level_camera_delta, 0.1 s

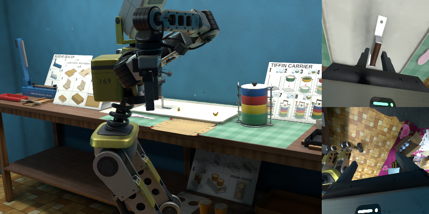R -34 232 1042, 0 100 0, -8 0 -100, 110. L -45 497 2333, 0 100 -1, -59 0 -81, 36. Base. Camera 1349, -1 23 97, 100 5 0

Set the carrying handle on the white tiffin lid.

R500500500 L500499499500500500467 B500500500
